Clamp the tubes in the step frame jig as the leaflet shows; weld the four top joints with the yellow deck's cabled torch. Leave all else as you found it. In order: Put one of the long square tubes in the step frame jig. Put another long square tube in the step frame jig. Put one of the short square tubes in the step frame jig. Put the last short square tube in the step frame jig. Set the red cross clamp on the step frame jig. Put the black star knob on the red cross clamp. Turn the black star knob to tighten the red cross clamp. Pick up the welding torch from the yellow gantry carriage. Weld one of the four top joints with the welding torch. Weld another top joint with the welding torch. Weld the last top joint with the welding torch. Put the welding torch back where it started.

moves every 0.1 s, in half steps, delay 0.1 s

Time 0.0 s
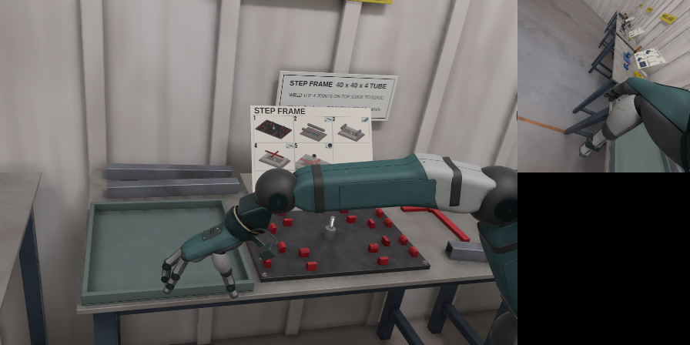C527 R493651421500600500400500503096t515488623i521606624m504606625e611591423

hold
R500496500
R500488500e500488500
R500478500e500476500
R500466500e500464500
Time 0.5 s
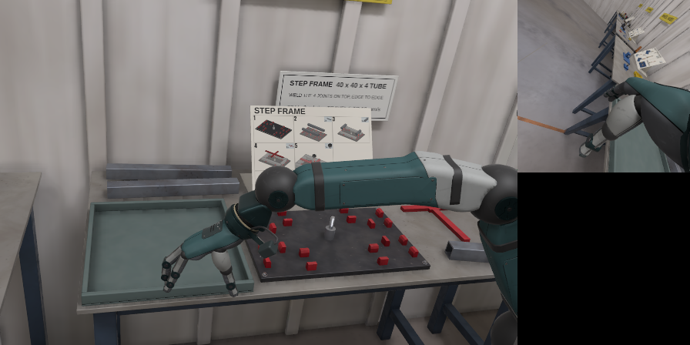C527 R493649421500600500400500502096t515488623i521606624m504606625e611589423

R501458502e500460500
R501448502e502456499
R500444500e502456499
R500450500e500456500
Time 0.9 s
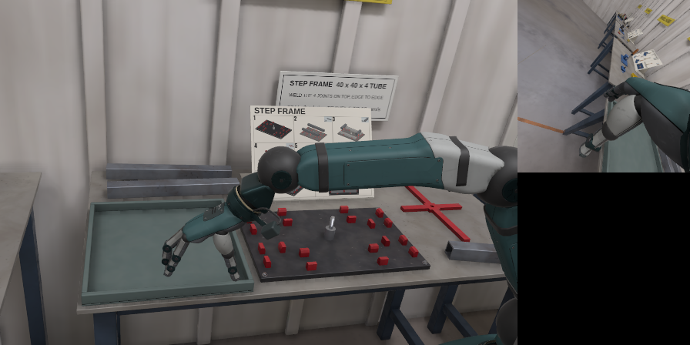C527 R493638421500600500400500503096t515488623i521606624m504606625e611580423

R500458500e500456500
R502458499e500456500
R502456499e500456500
R500458500e500456500
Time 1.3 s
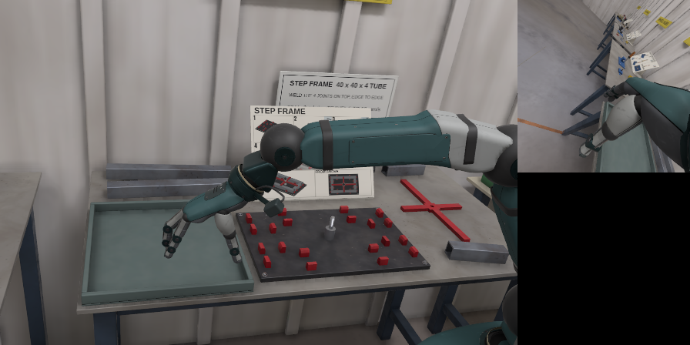C527 R493629421500600500400500502096t515488623i521606624m504606625e611571423

R500458500e500456500
R500458500e500456500
R500454500e500456500
R501456502e500456500
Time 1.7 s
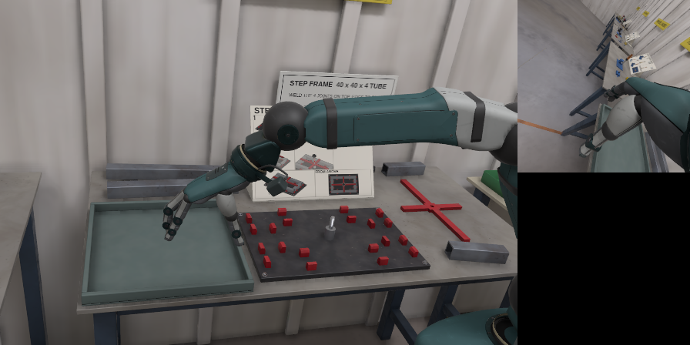C527 R493620421500600500400500502096t515488623i521606624m504606625e611561423

R501456502e500456500
R500456500e500456500
R500454500e500456500
R500456500e500456500
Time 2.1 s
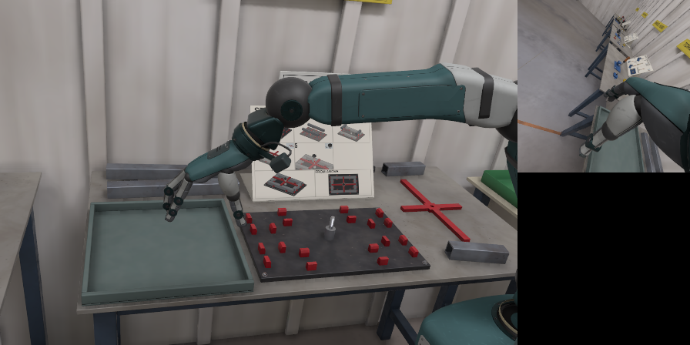C527 R493611421500600500400500502096t515488623i521606624m504606625e611552423

R500458500e500456500
R502460499e500456500
R502468499e500456500
R500478500e500468500
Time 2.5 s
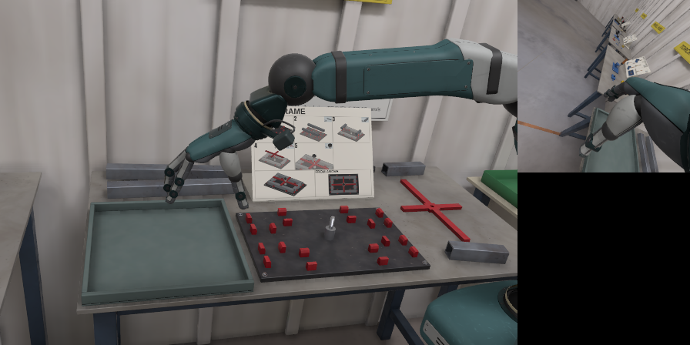C527 R493603421500600500400500502096t515488623i521606624m504606625e611543423

R500490500
hold
hold
hold
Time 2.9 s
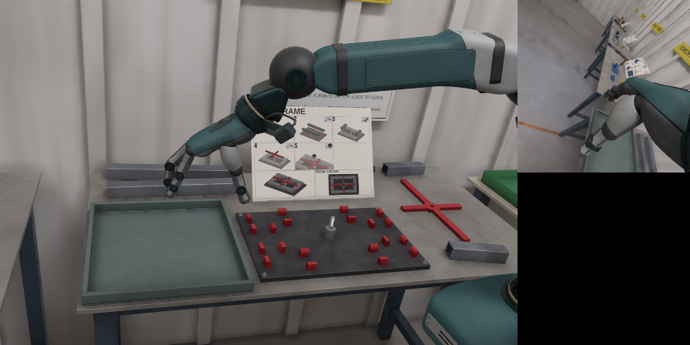C527 R493602421500600500400500502096t515488623i521606624m504606625e611541423

R501498502
R500500504
R505506520498506501500
R510516541495514503500
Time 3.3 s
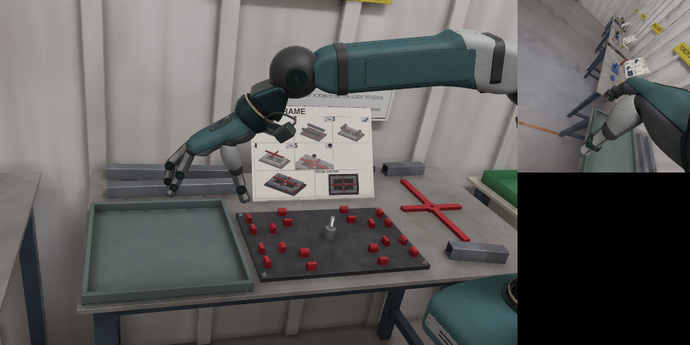C527 R494602423500600499400500504096t515488623i521606624m504606625e611541423

R518526566491524505500
R523534589490532506500
R526540603490536506500
R527542607490536506500
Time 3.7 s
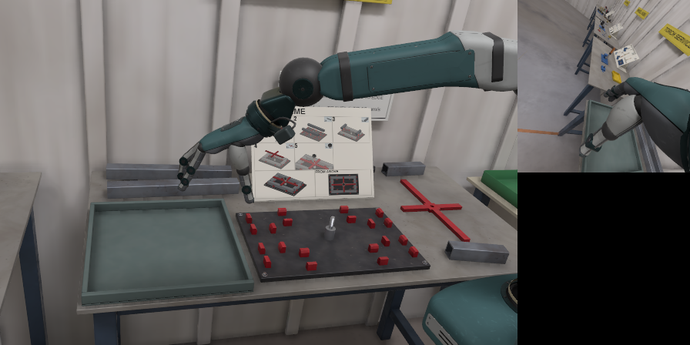C527 R497609439495600492403497525096t515488623i521606624m504606625e615540427

R528542606488536507500
R529542608489536509500
R530544610489536509500
R530544613489536509500
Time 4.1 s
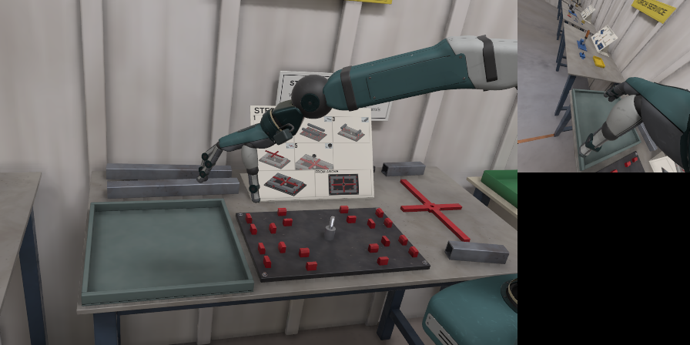C527 R503619463485598486415495553096t515488623i521606624m504606625e616539432

R529544611489536509500
R530544610490536511500
R530544610490536511500
R532544609490536511500
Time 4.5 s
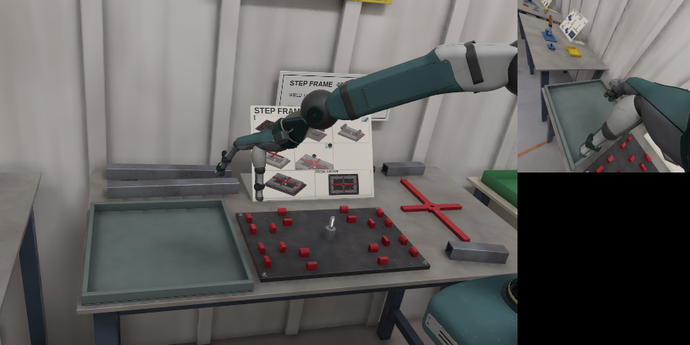C527 R508627482476596483430494571096t515488623i521606624m504606625e615541439

R530544610491534512500
R530544610493534511500
R531544607493532511500
R531544607492534514500
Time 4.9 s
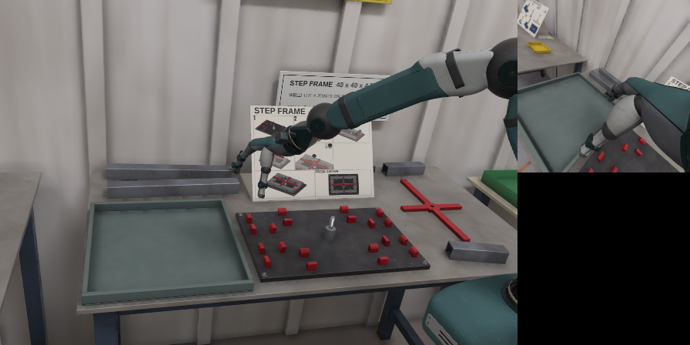C527 R513636504464592484450495586096t515488623i521606624m504606625e612545447

R531544607492532514500
R531544607492532514500
R531544607494532513500
R531544607495530515500
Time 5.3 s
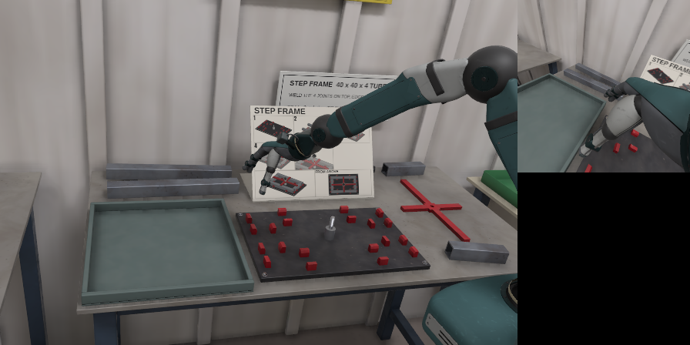C527 R518645525452587488471497596096t515488623i521606624m504606625e609551458

R532544604495530515500
R530542601495528515500
R524534583495522512500
R518526561496516509500
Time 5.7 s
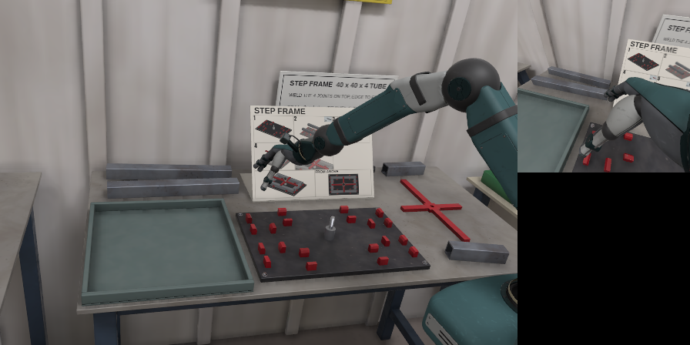C527 R523654547441581495492500600096t515488623i521606624m504606625e606560468

R511514535499510505500
hold
R505500504
hold
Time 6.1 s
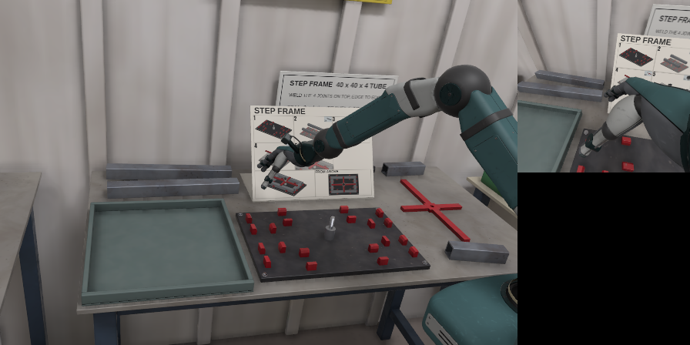C527 R524656550440580497495500600096t515488623i521606624m504606625e606562471

hold
hold
B502500502
B511500508
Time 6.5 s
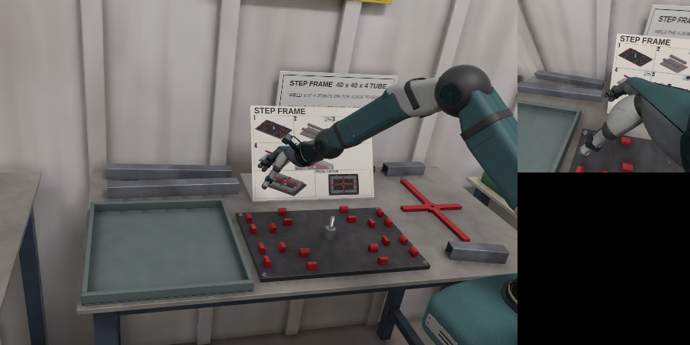C527 R524655550440580497495500600096t515488623i521606624m504606625e606562471

B524500516
B537501526
R497504502 B548501534
B557502540
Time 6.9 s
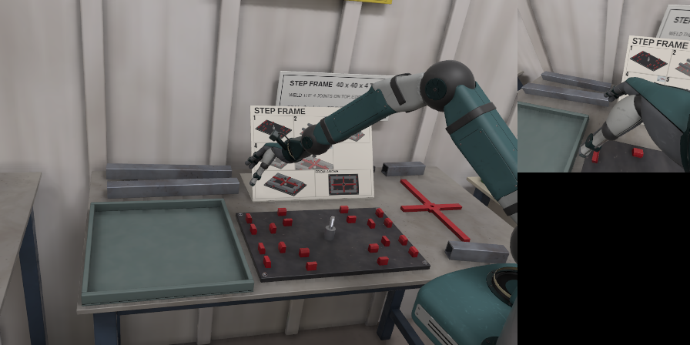C527 R509655553440580493488500599096t515488623i521606624m504606625e597562480

B562502543
B565503546
B565503546
B563503543
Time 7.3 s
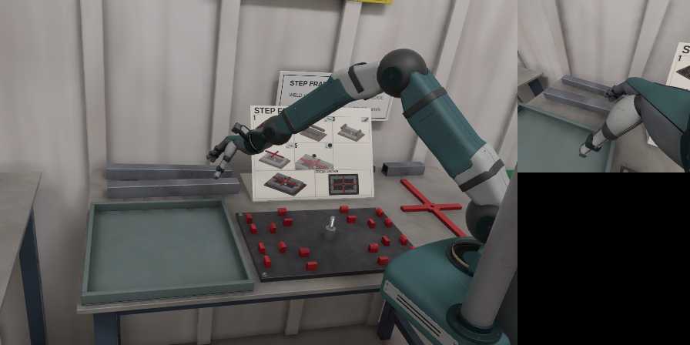C527 R481656558442580485475500597096t515488623i521606624m504606625e577562496

B556502538
R500498500 B547502532
B536501525
B524501515
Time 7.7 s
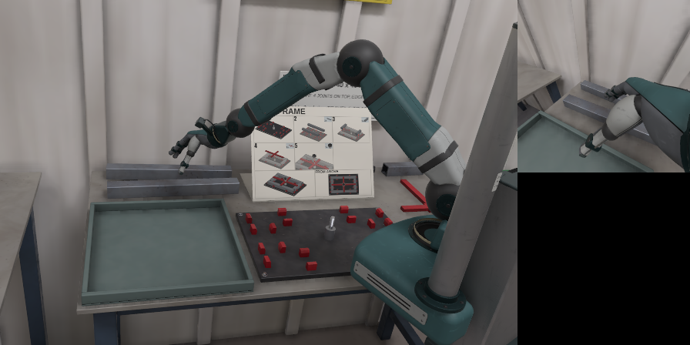C527 R458656559444580479465500594096t515488623i521606624m504606625e561562507

R504498500
hold
R503496498
hold
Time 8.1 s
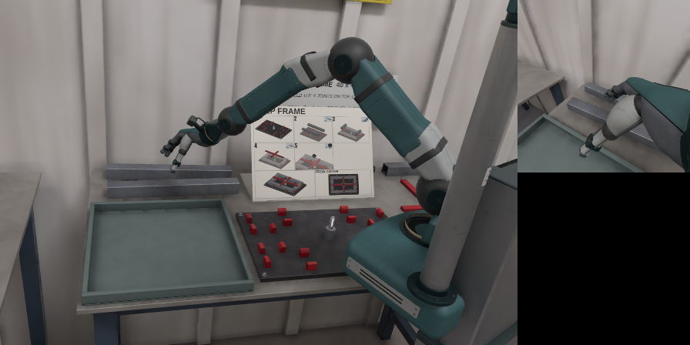C527 R457655559444580479465500594096t515488623i521606624m504606625e560562509

hold
hold
hold
hold
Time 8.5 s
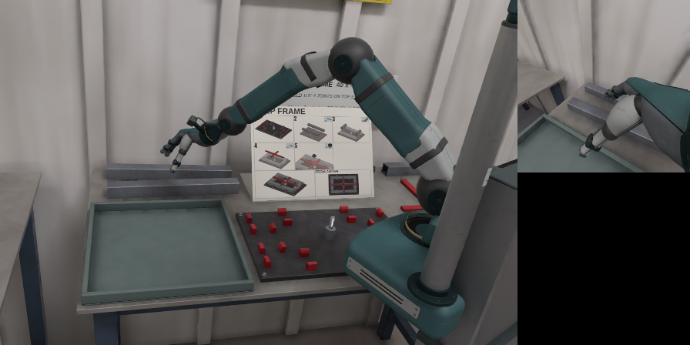C527 R457655559444580479465500594096t515488623i521606624m504606625e560562509

hold
hold
R499500517500502500500
R496502537500504500500
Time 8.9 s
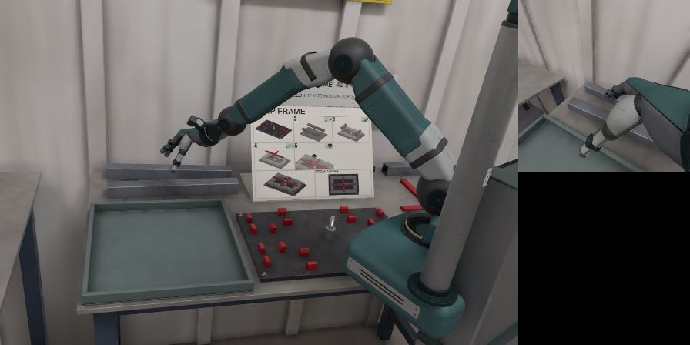C527 R457655560444580479465500594096t515488623i521606624m504606625e559562509

R495506561500508500500
R493508579500510500500
R491508591500510500500
R492506596500510500500
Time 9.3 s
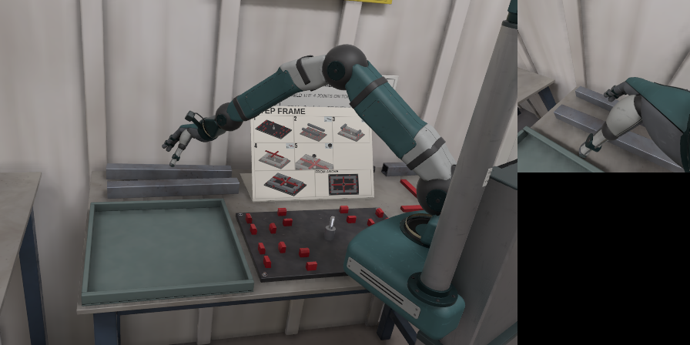C527 R454657578443580483472501596096t515488623i521606624m504606625e557569516

R492506600500510500500
R494506599501510502500
R493508595503510501500
R494508587503508501500
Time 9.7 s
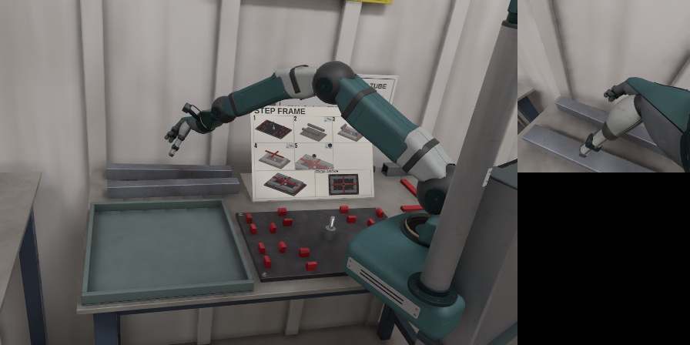C527 R452658597442580487479500598096t515488623i521606624m504606625e555582524

R495506570500506500500
R498504552500506500500
R500500531
hold
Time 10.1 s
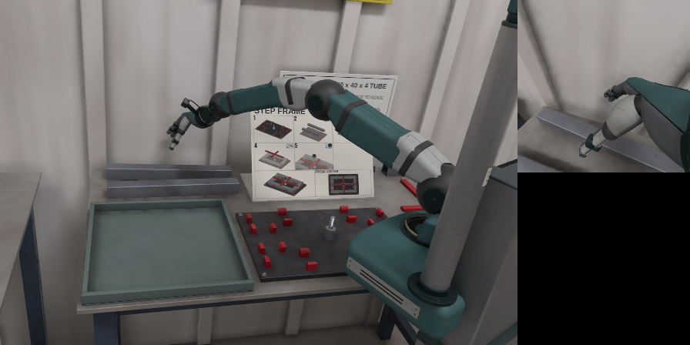C527 R451659607442581489482501598096t515488623i521606624m504606625e554592529

hold
hold
hold
R500518500t500505501i500495501m500494500
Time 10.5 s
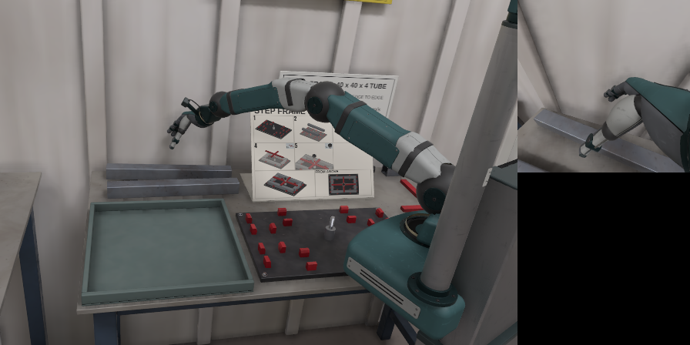C527 R451659607442580489482500598096t515488623i521605624m504606625e554592529

R500540500t500512501i500488501m500488500
R500566500t500512501i500486501m500488500
R503578501501500502500t500512500i500489500m500488500
R503578501t500512500i500489500m500488500
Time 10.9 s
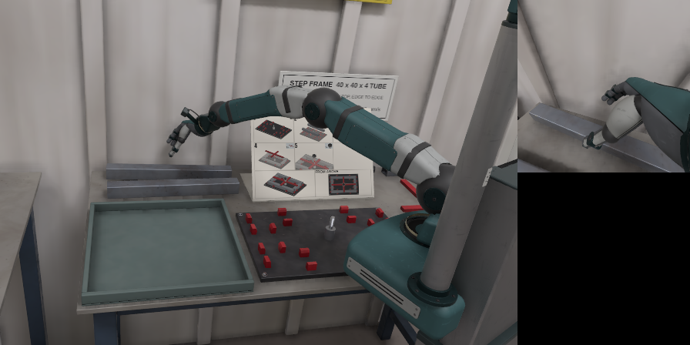C527 R452671607442580489482500598075t515502624i521590626m504592625e552599530

R501566502t500508500i500496500m500492500
R500552500t500508500i500495500m500497500
R502542499t500503500i500496500m500496500
R500536500t500506500i500495500
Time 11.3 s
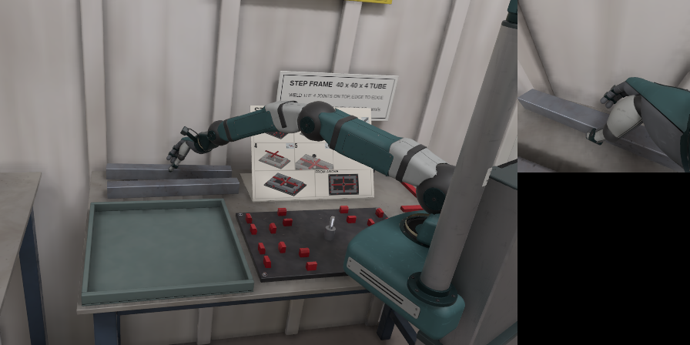C527 R452684607441580489482500598056t515512624i521582626m504583625e551607531

R501534502t501518498i500489499m500492499
R501520502t500504500i500497500m500498500
Rt500495500i500503500m500501500
R501500502t499492500
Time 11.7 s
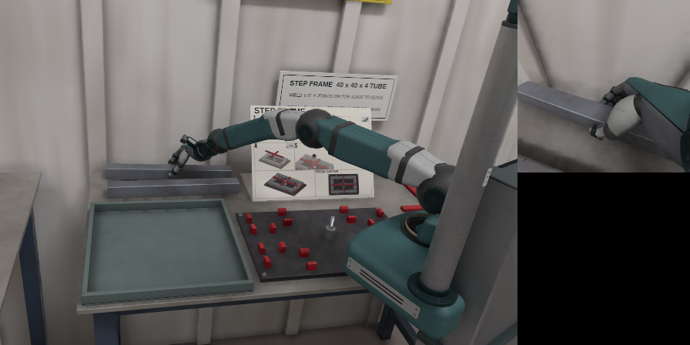C527 R452687607441580489482500598047t515517624i521578626m504580625e551611532

Rt500495500i500503500m500501500
Rt500505500i500495500m500495500
Rt500506500i500495500m500495500
Ri500495500m500495500
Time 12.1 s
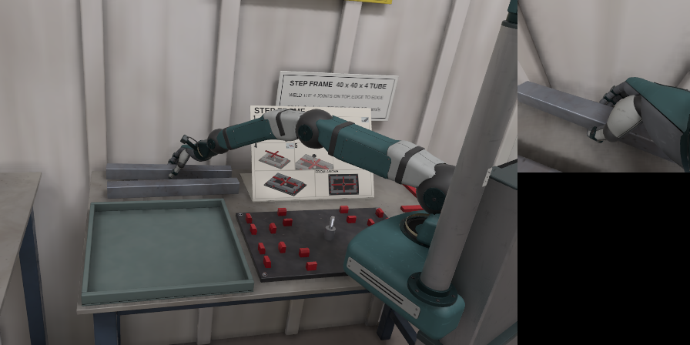C527 R452687607441580489482500598045t515517624i521577626m504577625e551611532

Rt500504500i500495500m500495500
Rt500499500i500495500m500495500
Ri500495500m500495500
Ri500494500m500495500
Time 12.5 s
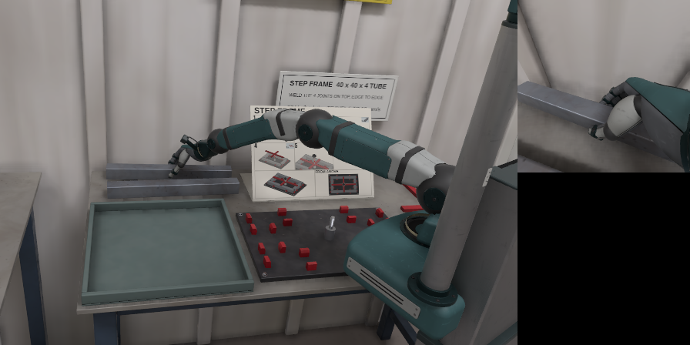C527 R452687607441580489482500598039t515517624i521571626m504571625e551611532

Ri500494500m500495500
Rt500506499i500496499m500499499
Rt501518497i500490497m500496498
Rt502528493i499483494m500492497
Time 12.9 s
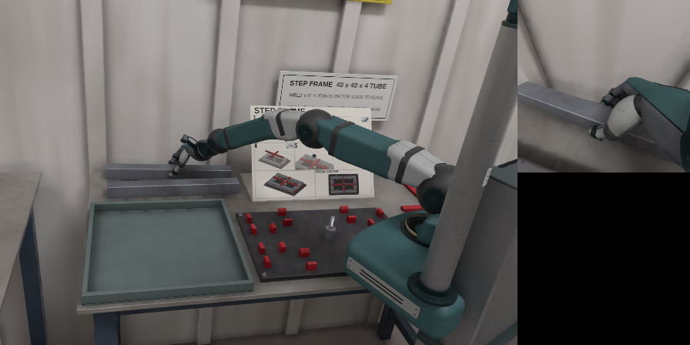C527 R452687607441580489482500598035t515519624i521569625m504569625e551611532

Rt502530492i499481494m500491497
Rt502530492i499479493m500489497
hold
R500498500
